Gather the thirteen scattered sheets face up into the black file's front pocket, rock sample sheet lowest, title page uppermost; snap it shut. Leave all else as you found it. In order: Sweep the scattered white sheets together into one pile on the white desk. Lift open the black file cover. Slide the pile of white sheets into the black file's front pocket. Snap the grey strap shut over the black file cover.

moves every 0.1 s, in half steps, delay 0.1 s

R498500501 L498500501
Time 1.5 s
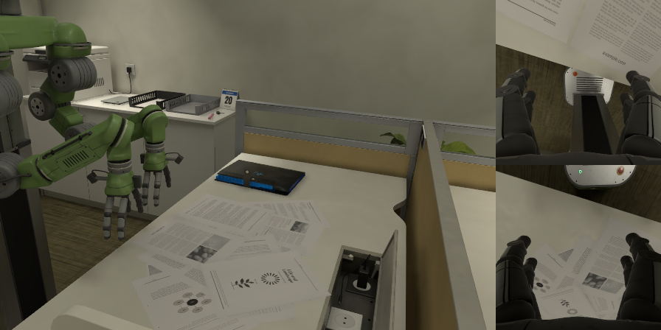C520 R420631487500600500508500600126t518426647i518574647m482574647r482426647e349596479 L428638550500600500493500400126t518574647i518426647m482426647r482574647e361600576

Lt500502499i500498499m500498499r500502499
Lt500510495i500490495m500490495r500510495
Lt500519488i500480489m500480489r500520489
Lt500522484i500476485m500476485r500524485
Lt500517486i500481487m500481487r500519487
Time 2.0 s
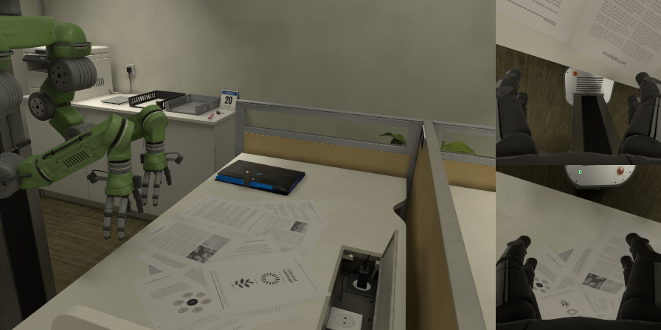C520 R420631487500600500508500600126t518426647i518574647m482574647r482426647e349596479 L428638550500600500493500400126t518596632i518404634m482404634r482596634e361600577

hold
Li500496496m500496496r500504496
hold
hold
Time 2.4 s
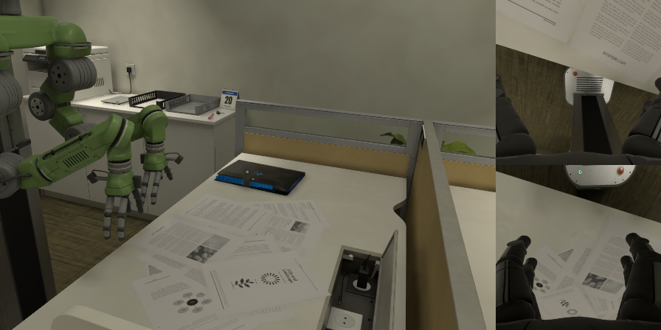C520 R420631487500600500508500600126t518426647i518574647m482574647r482426647e349596479 L428638550500600500493500400126t518601627i518398629m482398629r482602629e361600577

Rt500498499i500503499m500503499r500497499
Rt500490495i500510495m500510495r500490495
Rt500481488i500520489m500520489r500480489
Rt500478483i500524484m500524484r500476484
Rt500482485i500519486m500519486r500481486
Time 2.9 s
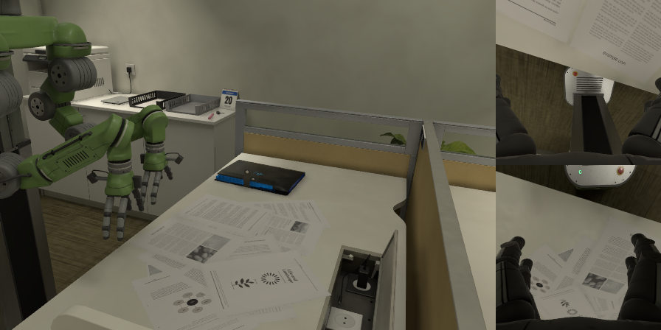C520 R420631487500600500508500600126t518412638i518588640m482588640r482412640e349596479 L428638550500600500493500400126t518601627i518398629m482398629r482602628e361600577

Rt500491492
hold
hold
hold
R499492498 L499492498
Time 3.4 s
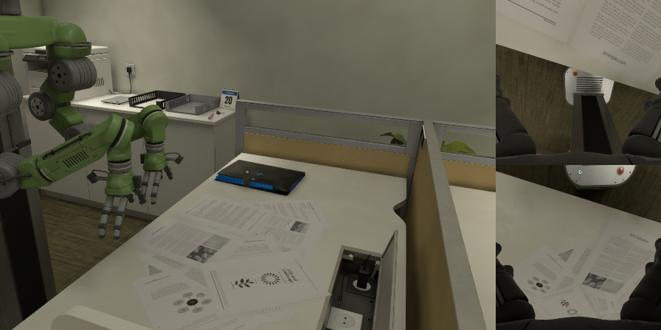C520 R420631487500600500508500600126t518399627i518601629m482601629r482398629e349596479 L428638550500600500493500400126t518601627i518398628m482398628r482602628e361600577

R499480498e500480500 L499480498e500482500
R497462499e500464500 L498462501e500466500
R498448501e500456500 L498450501e500452500
R498446501e500454500 L498446501e500448500
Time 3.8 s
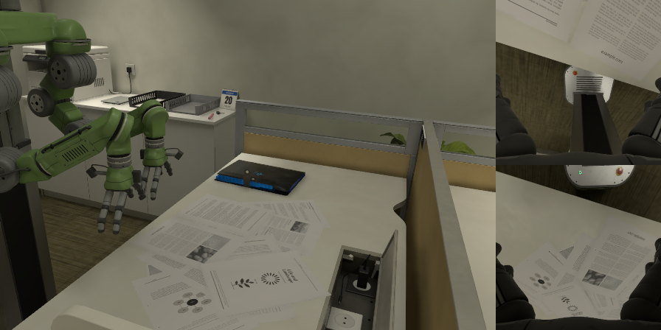C520 R420625487500600500508500600126t518399627i518601629m482601629r482398629e349590479 L429632550500600500493500400126t518601627i518398628m482398628r482602628e361594576

R498448501e500454500 L497448499e500450500
R498456501e500454500 L498456501e500456500
R498470501e500464500 L500470500e498466501
hold
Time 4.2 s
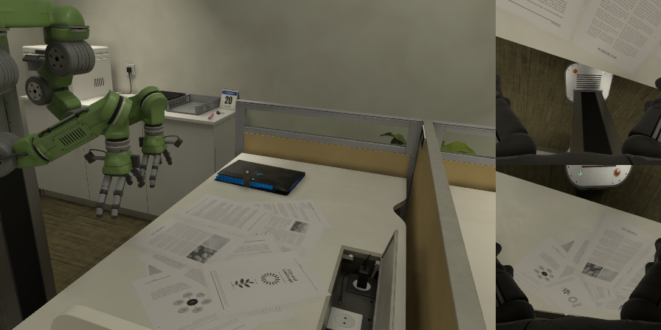C520 R420616487500600500508500600126t518399627i518601629m482601629r482398629e349581479 L429623550500600500493500400126t518601627i518398628m482398628r482602628e361585576

hold
hold
hold
R497498499
L497498499 B501501499
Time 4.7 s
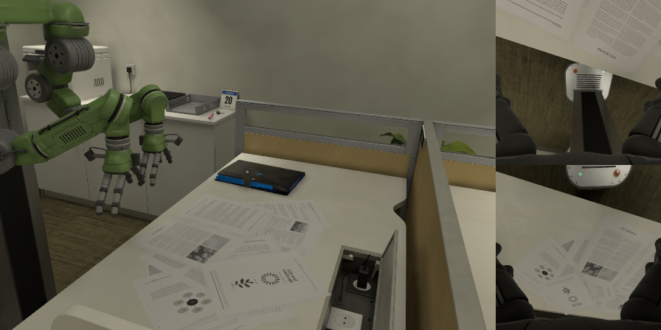C520 R420616487500600500508500600126t518399627i518601629m482601629r482398629e349581479 L429623550500600500493500400126t518601627i518398628m482398628r482602628e361584576

B505506494
B513514486
B523524477
B531532469
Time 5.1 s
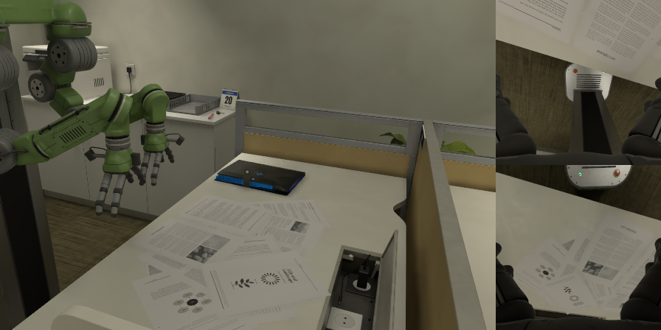C520 R422615488501600501511499599126t518399627i518601629m482601629r482398629e352581483 L433622550501600500489500401126t518601627i518398628m482398628r482602628e367584580

B538539463
B543543458
B547547454
B549549451
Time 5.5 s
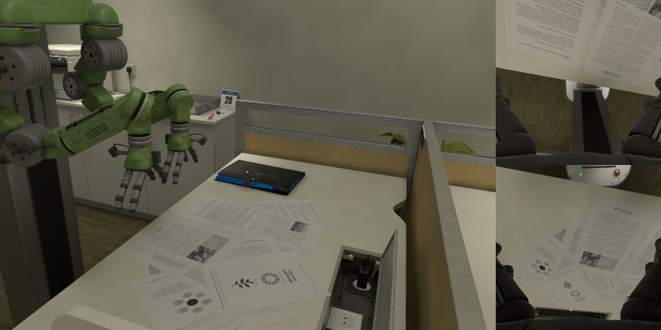C520 R437615494500600500522500597126t518399627i518601629m482601629r482398629e365581497 L454623555500600500478500403126t518601627i518398628m482398628r482602628e391584591

B549549451
B547546453
B543543457
B537538462
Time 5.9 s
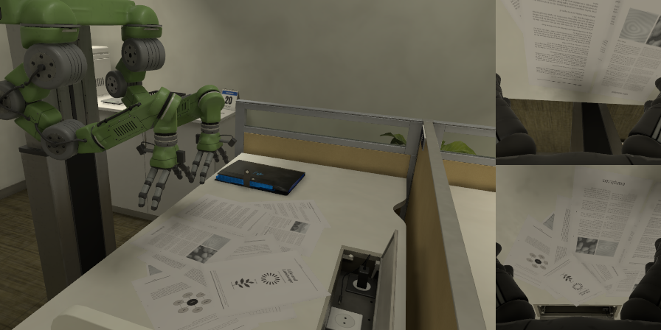C520 R452616498500600500535500594126t518399627i518601629m482601629r482398629e381581510 L478623556500600500465500406126t518601627i518398628m482398628r482602628e420584600

B530532469
B523524476
B515515485
hold
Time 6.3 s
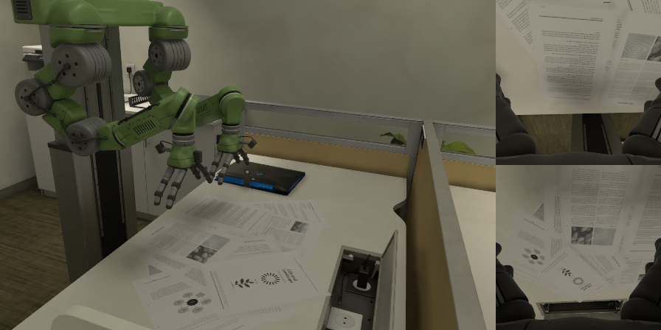C520 R461616499500600500542500591126t518399627i518601629m482601629r482398629e390581517 L490623555500600500458500409126t518601627i518398628m482398628r482602628e436584603

hold
hold
hold
hold
